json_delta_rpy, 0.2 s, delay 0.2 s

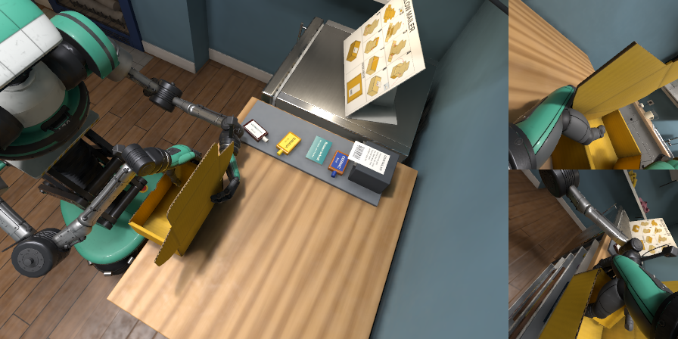R 472 84 893, 25 0 -97, -2 100 -1, 58, tips 15 6 124, 21 79 125, 4 79 125, -12 80 122, -28 87 110. L 582 49 930, -27 -96 -8, -96 26 13, 32, tips 18 -21 124, 21 -67 126, 4 -68 126, -13 -69 122, -28 -67 109. Base. Camera 815 -237 1724, -17 45 -87, 88 46 6

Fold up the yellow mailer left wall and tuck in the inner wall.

{"right": {"position": {"x": 0.0, "y": 3.4, "z": -2.1}, "grip": 0.52, "index": {"index_x": 0.0, "index_y": -2.8, "index_z": 0.0}, "middle": {"middle_x": 0.0, "middle_y": -3.2, "middle_z": 0.0}, "ring": {"ring_x": 0.0, "ring_y": -3.0, "ring_z": 0.0}}, "left": {"position": {"x": -0.8, "y": -0.7, "z": 4.8}, "grip": 0.41, "thumb": {"thumb_x": -0.6, "thumb_y": 8.3, "thumb_z": -0.2}, "index": {"index_x": 0.0, "index_y": -7.3, "index_z": 0.1}, "middle": {"middle_x": 0.0, "middle_y": -6.3, "middle_z": 0.4}, "ring": {"ring_x": -0.1, "ring_y": -6.9, "ring_z": 0.6}, "little": {"little_x": 0.0, "little_y": -8.2, "little_z": 1.0}}}
